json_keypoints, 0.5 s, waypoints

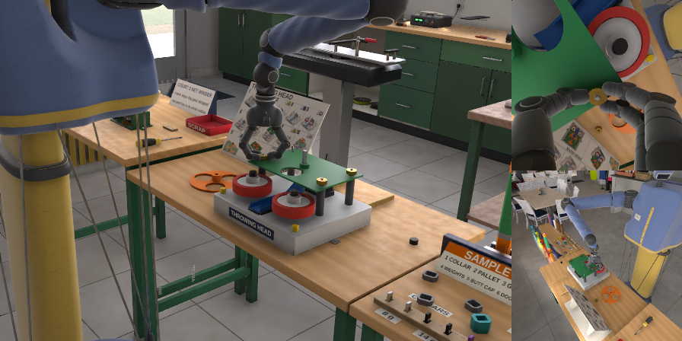R 524 -140 915, 0 0 -100, -81 58 0, 15, tips 0 -21 158, 15 17 159, -15 14 158. Base. Camera -515 -1518 1548, 55 75 -36, 81 -58 3
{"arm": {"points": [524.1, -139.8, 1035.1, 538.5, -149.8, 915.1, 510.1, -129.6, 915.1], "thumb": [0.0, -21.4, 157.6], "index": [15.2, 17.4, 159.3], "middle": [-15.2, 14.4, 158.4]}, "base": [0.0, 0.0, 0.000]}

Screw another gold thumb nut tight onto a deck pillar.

{"arm": {"points": [523.6, -139.9, 1035.7, 523.5, -150.4, 915.7, 524.2, -129.9, 915.7], "thumb": [0.0, -6.2, 149.9], "index": [15.2, 3.7, 153.4], "middle": [-15.2, 4.6, 154.8]}}
